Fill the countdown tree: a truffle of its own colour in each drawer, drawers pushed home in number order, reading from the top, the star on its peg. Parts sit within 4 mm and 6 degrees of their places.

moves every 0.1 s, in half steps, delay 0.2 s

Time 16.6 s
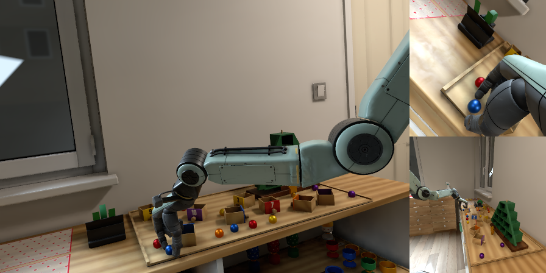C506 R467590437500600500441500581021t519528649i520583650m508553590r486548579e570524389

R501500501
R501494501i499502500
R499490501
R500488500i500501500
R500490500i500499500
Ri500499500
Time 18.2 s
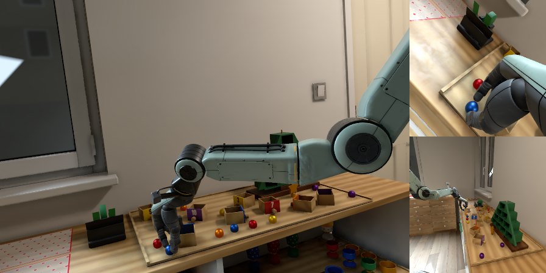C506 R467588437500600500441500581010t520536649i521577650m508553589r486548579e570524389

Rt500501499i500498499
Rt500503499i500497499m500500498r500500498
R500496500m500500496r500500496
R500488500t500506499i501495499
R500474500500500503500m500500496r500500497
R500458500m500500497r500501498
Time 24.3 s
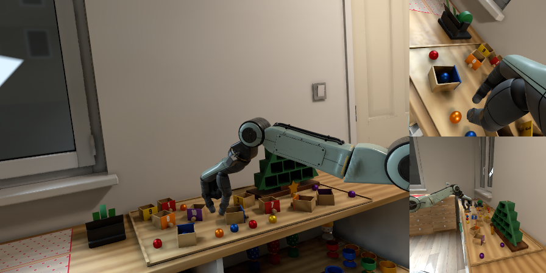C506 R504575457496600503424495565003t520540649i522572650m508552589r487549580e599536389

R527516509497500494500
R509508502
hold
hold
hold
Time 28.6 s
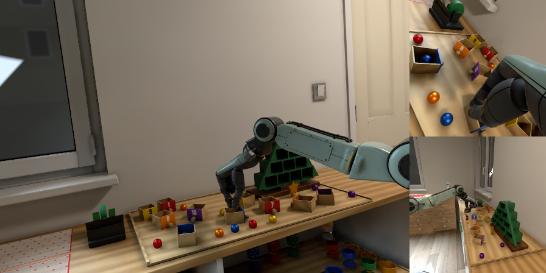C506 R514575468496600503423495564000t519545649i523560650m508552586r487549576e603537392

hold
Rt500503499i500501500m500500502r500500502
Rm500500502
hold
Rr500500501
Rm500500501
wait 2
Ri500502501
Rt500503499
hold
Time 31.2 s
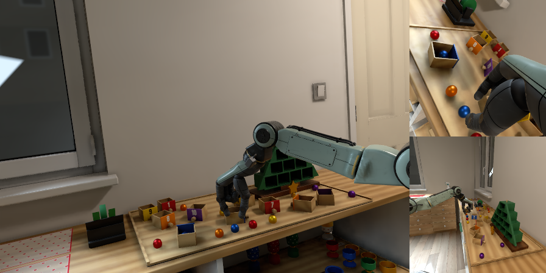C506 R514579460500600500422500562016t519532649i521581651m508552589r487548579e604538389

R500524500
R500530500501502499500
R500530500
R500524500
R500516500
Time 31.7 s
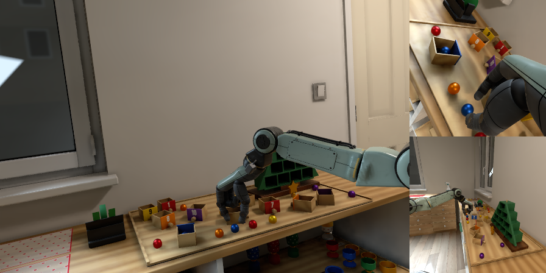C506 R514584460500600500422500563016t519532649i521581651m508552589r487548579e604538388

hold
hold
hold
Rt501503500i500496500
R501500499t500505500i500494500
Rt500505500
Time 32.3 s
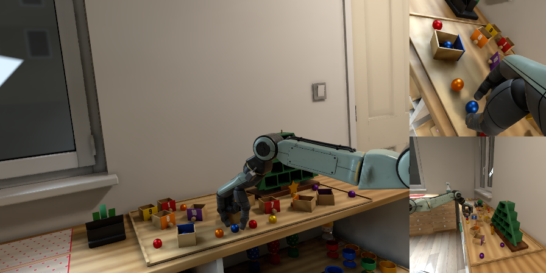C506 R514588460501600500422500563016t519532649i521581651m508552589r487548579e605538388

Rt500504500i500494500
Rt500504500i501494500
Rt500501500i500498500
Rt501504499i501496498m500500498r500500499
Rm500500497r500500497
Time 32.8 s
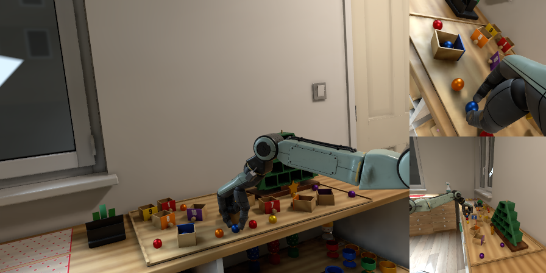C506 R514588459501600500422500563007t519537649i521574651m508552589r487548579e605538388

Rt500506499i501493499m500500496r500500496
Rm500500496
Rm500500497r500501497
Ri501494498m500500498
hold
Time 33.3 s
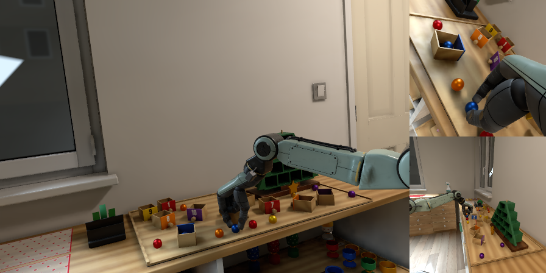C506 R514588459500600500422500563006t519537649i521573651m508552585r487549576e605538388

hold
R501496501
R501486501
R500472503500498503500
R499454510
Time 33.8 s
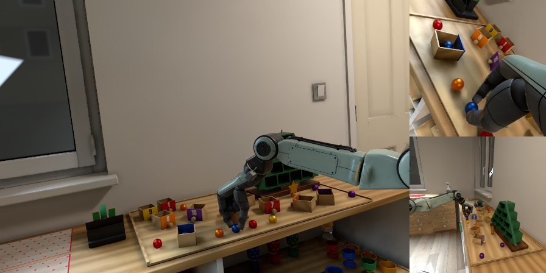C506 R514587460501600500422500563006t519537649i521572651m508552583r487550574e605538388

R501448523499502501500
R505450542
R508466559499502499500
R510486572t501506499i500495499m500500499r500500499
R507502566500502500500
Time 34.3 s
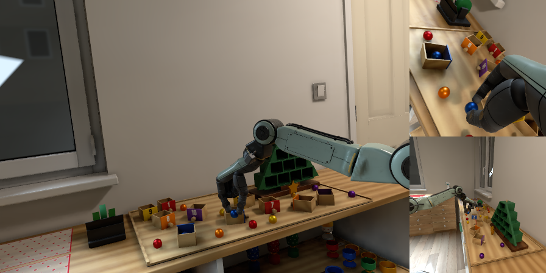C506 R515576465499600500423499563006t519537649i521572651m508552583r487550574e603537392

R502510545
R500512521
R500506508503500500500
hold
hold
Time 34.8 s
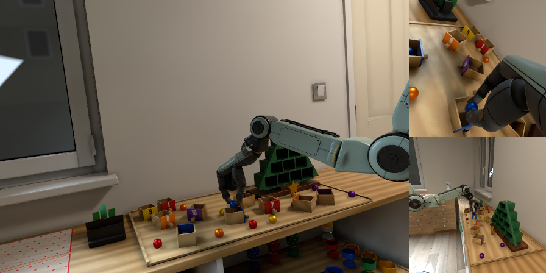C506 R516576479499600499423500564006t519537649i521573651m508553582r487550573e598534400

R500510500
R499522499
R499528499
R500526500
R500522500
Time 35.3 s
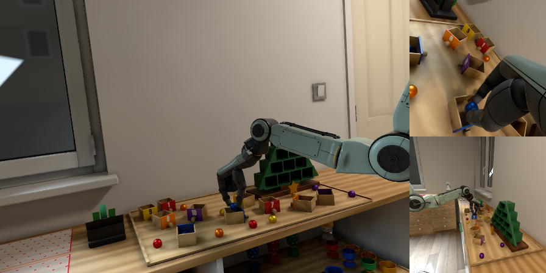C506 R516579479499600500423499564006t519537649i521573651m508553582r487550573e599534400

R500518500
hold
R500502500
hold
hold
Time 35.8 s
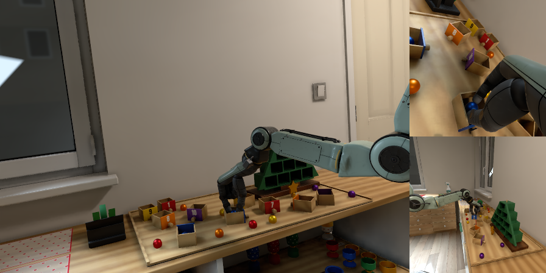C506 R516584479499600500423499564006t519537649i521573651m508553582r487550573e599534399

R501500501500502497500t501504499i500496499
Rt500501500i500499500
Rt500499500i500501500
R500498500
Rt500499500i500501500
Rt500499500i500501500
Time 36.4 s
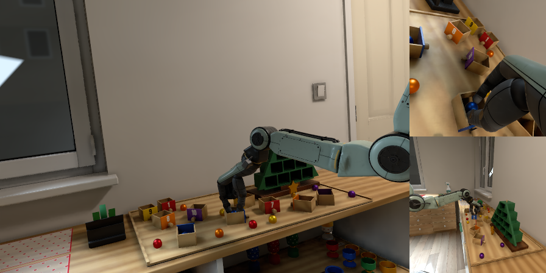C506 R516584479501600500424500565007t519537650i521574651m508553582r487550573e599534399

Rt500497499i499505499m500500503r500499503
Rt500494499i499507499r500499505
Rm499501504r500499505
Ri499506500m499500503r500500504
Rt500499501i499503501m500500504
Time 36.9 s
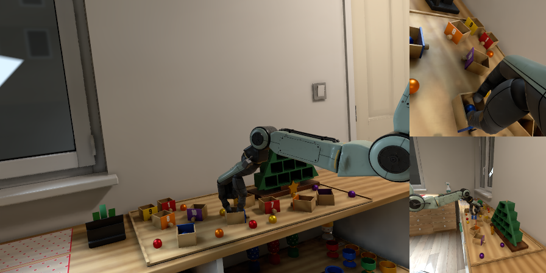C506 R516584479501600500424500565010t519535648i521576650m508552585r487549576e599534399

Rt500502501i500499501
Rt500502501m500500502
Rt500503500i500496500
Rt500504499m500500499r500500499
Rt500504499i500496499m500500496r500500497
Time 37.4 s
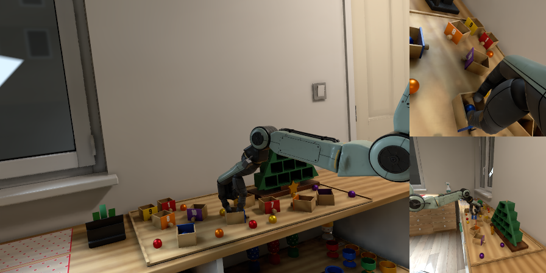C506 R516584479501600500424500565008t519537649i521576650m508553589r487549580e599534399

R500498500t500501500i500499500m500500501r500500501
R500488500t500501500i500498499m500499500r500500501
R500474500t500501500i500498500m500500498r500500498
R503460494497498500500t500498500i500502500m500500501r500500501
R505454486496496499500t500502500i500499500m500501500r500500499
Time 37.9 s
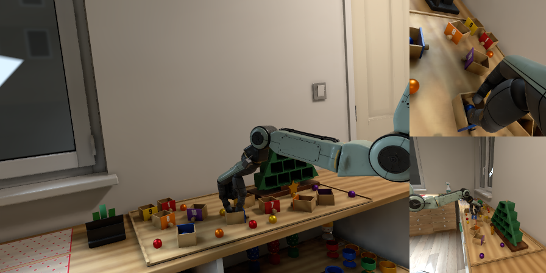C506 R516583479501600500424500565003t520540648i521572650m508552589r487548579e599534399

R520464469494488497500t500499501i500502501m500500502r500500502
R535484453493478496500m500500501
R547504443497472500500
R550520442503468503500
R538528456504474504500
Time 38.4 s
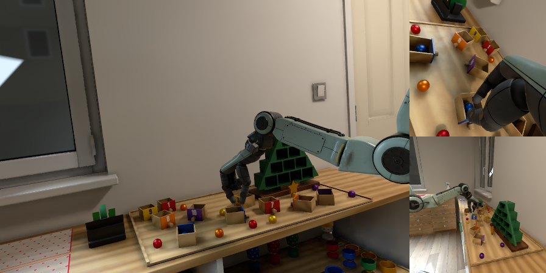C506 R520574473502600497418504557003t520540649i521573650m508552589r487549579e601535398

R520526475503484503500
R508518491
R503508497500498500500
hold
hold
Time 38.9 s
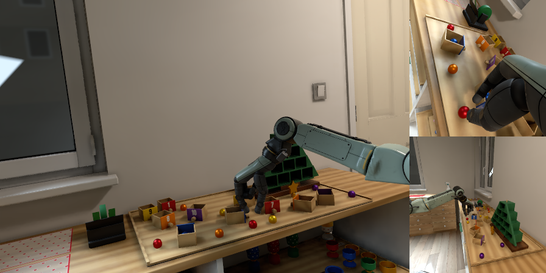C506 R528579463500600500409500541004t519539649i521573650m508552589r487549580e610539389

R500510500
R499522501t500496500i499504500
R499528501t500493500i499507500
R500530500t500493500
R501526501
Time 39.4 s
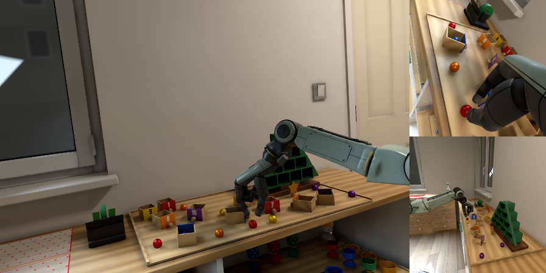C506 R528582463500600500409500540005t519539649i521574650m508552590r487549580e610539389

R503518500
R500508500500500500500
hold
hold
R500500500
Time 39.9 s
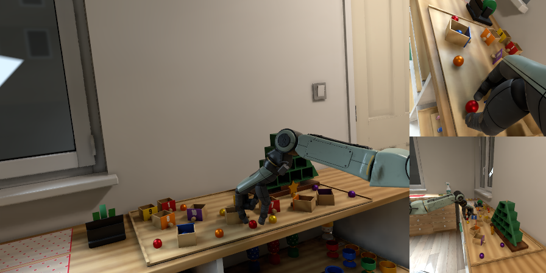C506 R528588463500600500409500540015t519532649i521580650m508553590r487549580e611539388

Rt500504500i500497500
Rt500507500i500493500
hold
Rt500506500i501493500
Rt500502499i500496499
R500502500t500504498i501494498m500500497r500500498
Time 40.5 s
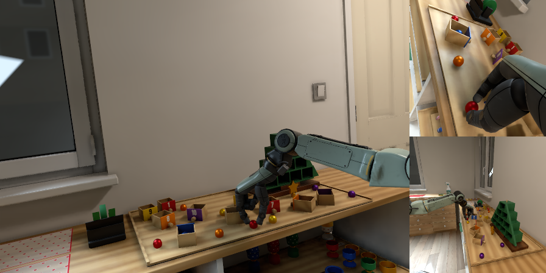C506 R528588463500600500409500540007t519537649i521575651m508552590r487549580e611539388

Ri501495498m500499496r500500496
Rt501505499
Rm500500496r500500497
Rr500501497
hold
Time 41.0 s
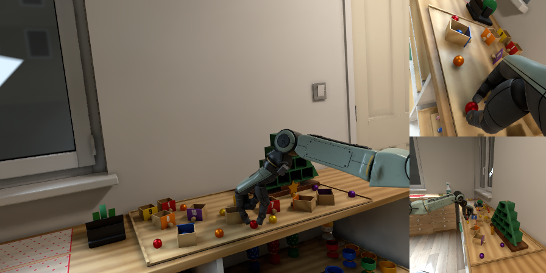C506 R528588463500600500409500540006t519537649i521573650m508552586r487549576e611539388

hold
R500498500
R500492500
R500480500
R501464501499500501500
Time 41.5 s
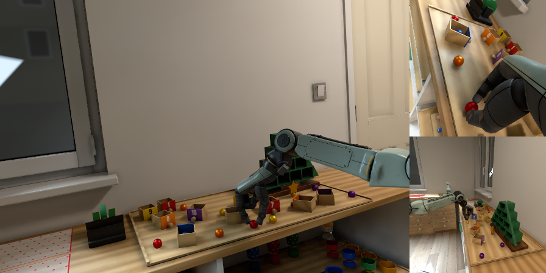C506 R528587463500600500408500540006t520537649i521573650m508553583r487550573e611539388

R504450504499500504500
R514444518498502509500
R526448531496508510500
R541464553495516509500
R552482571495520506500
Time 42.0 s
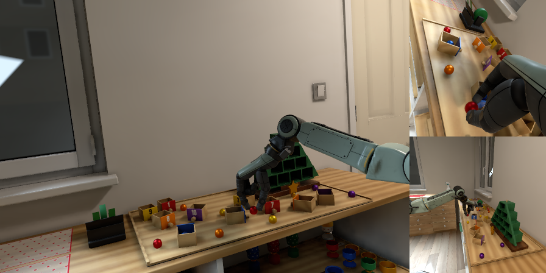C506 R530576466495600499409496542006t520537649i521573650m508553583r487550573e611539389

R555498582497524500500
R555506585500526494500
R546512577502522491500
R534514564504516490500
R522516541504510490500
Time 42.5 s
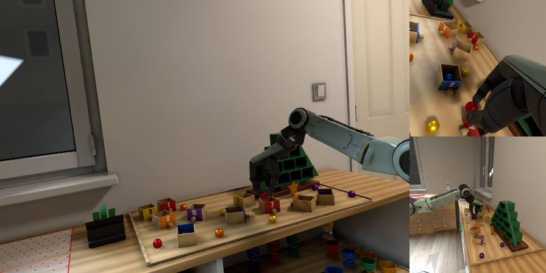C506 R544573486493600497420496560006t520537649i521573650m508553583r487550573e611537397

R511514524504504490500
R505508510
R500502503
hold
R500500500
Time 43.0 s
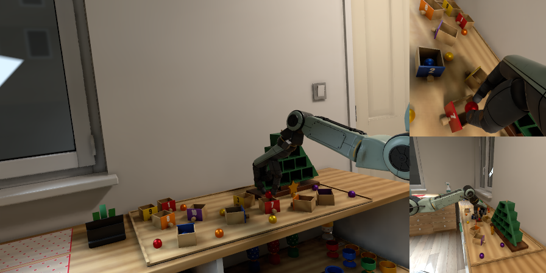C506 R549576495500600500424500565006t520537649i521573650m508553583r487550573e610535402

R500502500
R497510500
R497520500
R497526500
R500526500
R500520500
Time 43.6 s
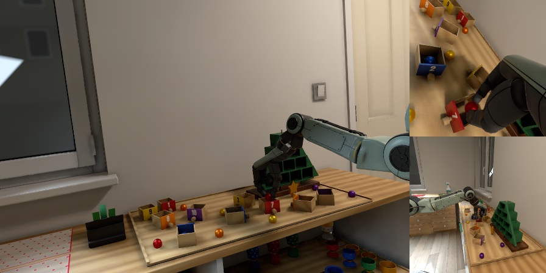C506 R548579495500600500424500564006t520537649i521573650m508553583r487550573e610536402

R500516500
R500508500
hold
hold
R500500500t501503499i500498499m500500499
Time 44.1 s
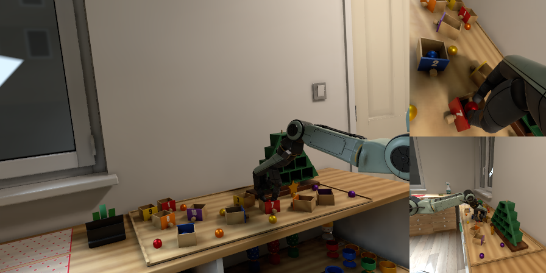C506 R548584495500600500424500565006t520537649i521573650m508553583r487550573e610536402

Rt500501500i500499500
Rt500499500i500501500m500500501
Rm500500501
Rt500499500i500501500
Rt500498500i500503500m500500501r500500501
Rt500495500i499506500m500500503r500499503
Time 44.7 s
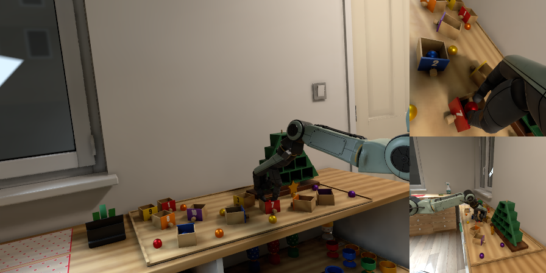C506 R548584495500600500424500564008t520536649i521574650m508553584r487550573e610536401

Rr500499505
Rt500495500i499506500m500500503
Ri499506500m500500503r500500503
Rt499499501i499502501r500500502
Rt500503501i500499501
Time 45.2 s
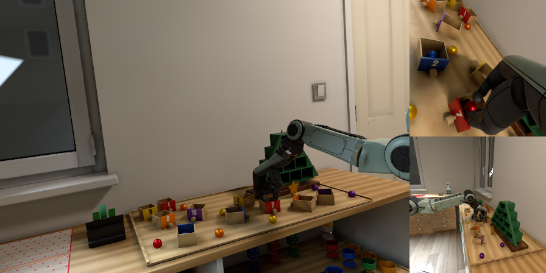C506 R548584495500600500424500564010t520535648i521576650m508553587r487549578e610536401

hold
Rt500502500
Rt500505499i501495499m500500498r500500498
Rm500500496r500500496
Rt500501500i500498500m499500501r500500501
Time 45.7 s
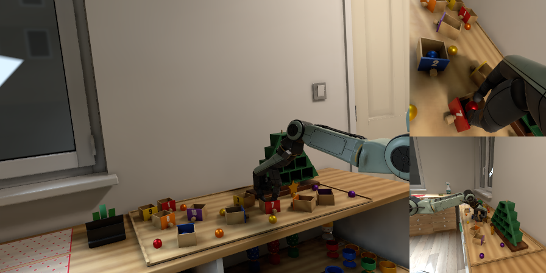C506 R548584495500600500424500564007t520538649i521576650m508552589r487549580e610536401

R500490500t500502500i500499500m500500501r500500501
R500478500t499499501i499502501m500500503r500500503
R498466496503498500500i500501500r500500501
R497460492504496498500t500498500
R493468472503488497500
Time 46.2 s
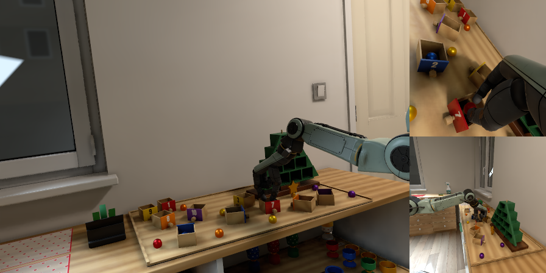C506 R548581495500600500424500564002t520541649i521572650m508552589r487548579e610536402

R489480450504480496500
R488492427505470494500
R487498413504464493500
R493510418499470499500
R497520435492480503500
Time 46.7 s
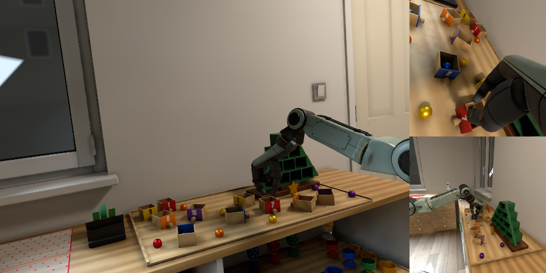C506 R546574484503600505415500552004t520539649i522573650m508552590r487548580e611537396

R499524459489494506500
R499522480492504506500
R500514492
R500504497
hold
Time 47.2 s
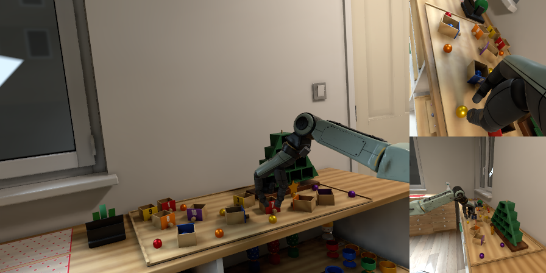C506 R545579469500600501408500540004t520539649i522573650m508552590r487548580e615540387

hold
R500512500t500496500i499504500
R500522500t500493500i499507500
R500528500
R501530501
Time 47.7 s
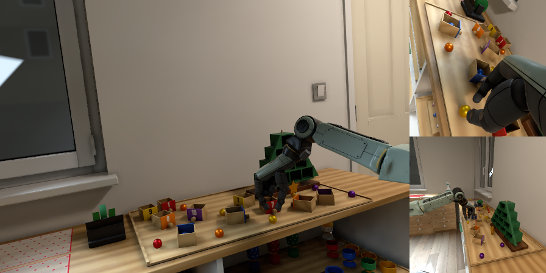C506 R545581469500600500408500540007t520537649i521575650m508552590r487548580e615540387

R501528501500502500500
R500520500
hold
R501502499
hold
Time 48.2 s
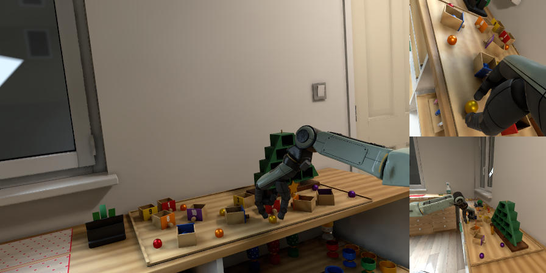C506 R545588469500600500409500541014t520532649i521580650m508553590r487548580e616540386

hold
Rt500503500
Rt500506500i500496500
R499498499
Rt500505500
R500500500t500504500i501496500
Rt500501500
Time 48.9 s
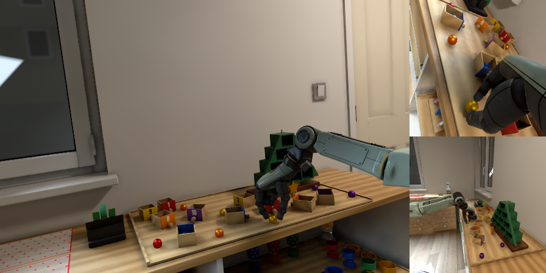C506 R545588469500600500409500541008t520537649i521577650m508552590r487548580e616540386

Rt500502499i500497499m500500499r500500499
Rt500503499m500500497r500500497
Rt500505499i500496499m500499496r500500496
Rm500500496
Rm500500496r500501497
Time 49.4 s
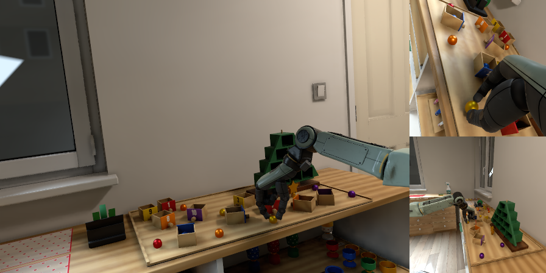C506 R545588469500600500409500541006t520539649i521575650m508553588r487548578e616540386

hold
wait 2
R500498500
R499490501
R499480501499498501500
R496470507
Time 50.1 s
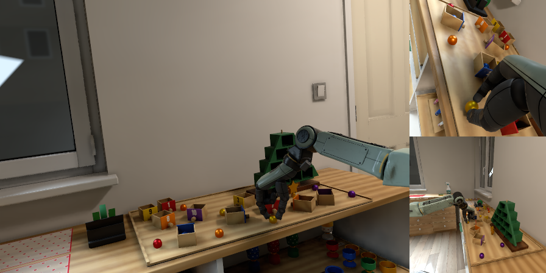C506 R545588469500600500409500541005t520539649i521575650m508553583r487549574e616540386

R492462520496498502500
R482458543493492502500
R473460565492486503500
R467464581493480505500
R463472588497476503500
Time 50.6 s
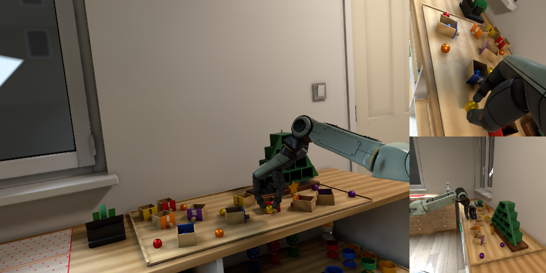C506 R543579473499600497407500537005t520539649i521575650m508553583r487549574e612538393

R466484591501478501500
R472496591506484500500
R476504586507490498500
R478510577507494498500
R483512563507496498500
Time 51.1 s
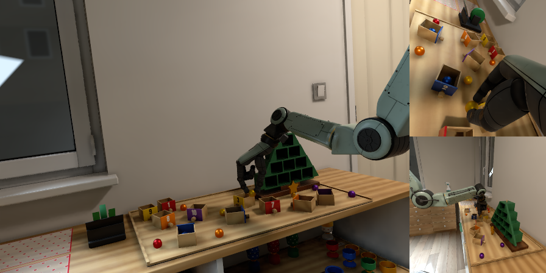C506 R534573497498600495402499519005t520539649i521575650m508553583r487549574e601525421

R488512543
R494510522504498498500
R499506507
hold
hold
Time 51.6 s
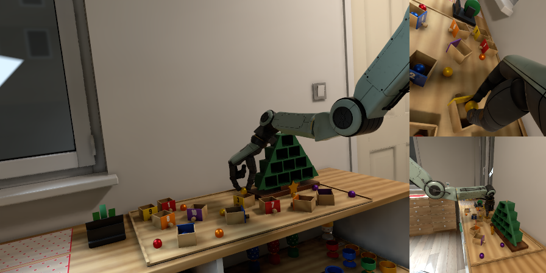C506 R530576512500600498401500515005t520539649i521575650m508553583r487549574e595514435

R503512500501502501500
R503522500
R503526500
R501526499
R500522500
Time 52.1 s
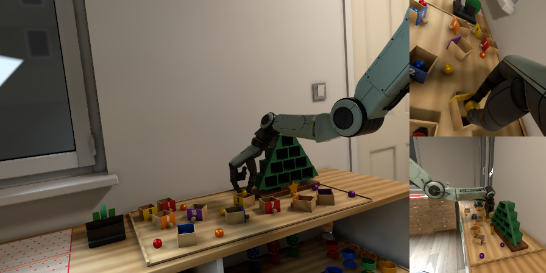C506 R530579512500600500401500515005t520539649i521575650m508553583r487549574e596514435

R500518500
hold
hold
hold
hold
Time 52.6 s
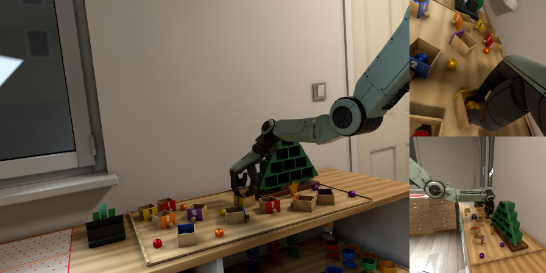C506 R530584512500600500401500515005t520539649i521575650m508553583r487549574e595514435

Rt500502500i500498500
Rt501500500i500499500
Rt500499500i500501500
R500500500503500500500
Rt500499500i500501500
R500500497500500500500t500497500i500503500m500500501r500500501
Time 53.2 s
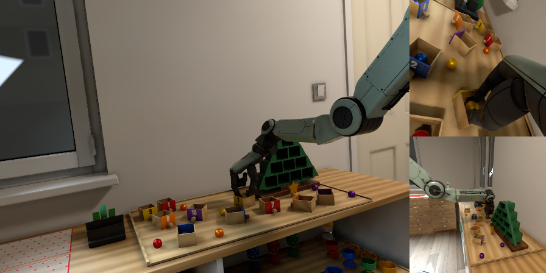C506 R530584512500600500401500515007t520538649i521576650m508552583r487549574e596514435

Rt500494500i499506500m500500502
R500500500t500493500m500500503r500499503
Rt500492500i499507500r500499504
Rt499492500i499507500m500500503
Rt499491501i499508501r500500502
